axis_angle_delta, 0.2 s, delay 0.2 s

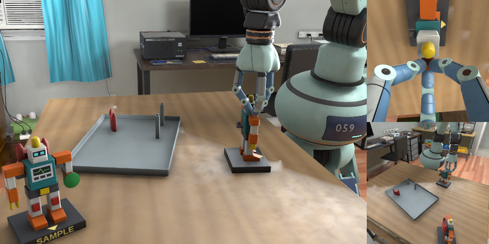R 273 -388 159, -1 0 -100, 56 83 0, 5, tips 0 -11 146, 9 5 146, -9 5 146. Base. Camera 1053 -667 423, -93 14 -35, 14 99 1

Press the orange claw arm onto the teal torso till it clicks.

position: 0.0 0.1 -0.6; gripper: 0.0; thumb: 0.0 0.7 -0.1; index: -0.8 -0.5 -0.2; middle: 0.7 -0.4 -0.2
base: 0.0 0.0 0.0
